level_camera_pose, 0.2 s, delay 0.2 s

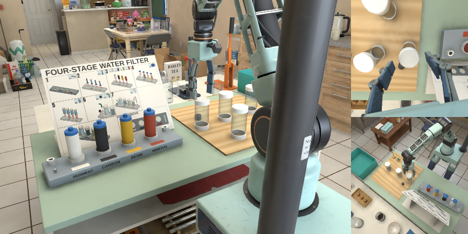R 89 326 993, -1 100 0, -71 0 -70, 79. Base. Camera 483, -1 39 92, 100 2 0
R522581498499600500429500430079 B500500500

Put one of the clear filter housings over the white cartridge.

R522585499500600501428501430079
